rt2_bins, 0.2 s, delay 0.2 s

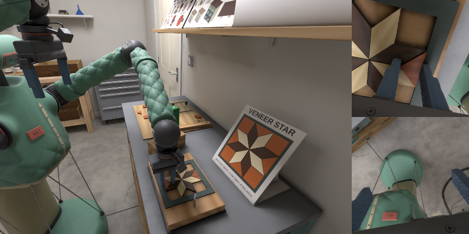R 429 -205 410, 0 0 -100, 0 -100 0, 110. L 745 -217 57, 0 0 -100, -93 -36 0, 28. Camera 783 -668 553, -2 89 -45, 100 2 0

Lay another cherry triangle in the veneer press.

0 128 128 128 128 128 128 0 128 128 128 128 128 128 161
